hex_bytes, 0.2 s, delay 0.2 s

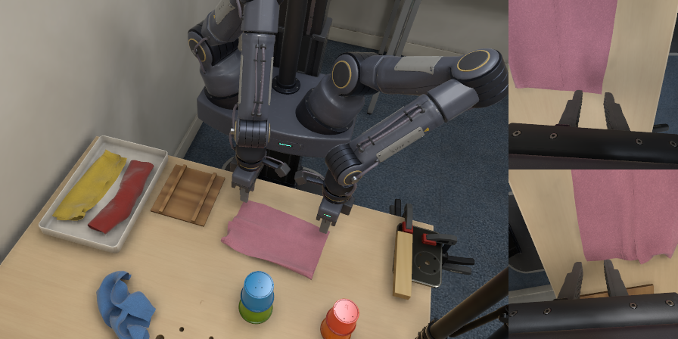R 36 931 706, 0 100 0, -39 0 -92, 30. L 235 931 620, 0 100 0, 39 0 92, 30. Base. Camera 988, 4 76 64, 100 -6 0

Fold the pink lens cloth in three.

7FF7ED8707EB8087EABAF7F382386780D803800B9F800800800
